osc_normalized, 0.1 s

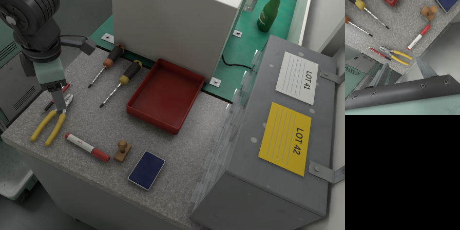R 610 -129 164, 0 0 -100, 74 -67 0, 73. Camera 944 -416 676, -11 57 -82, 91 39 14

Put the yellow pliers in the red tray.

[-0.027, 0.005, -0.021, -0.001, 0.002, 0.108, -0.33]
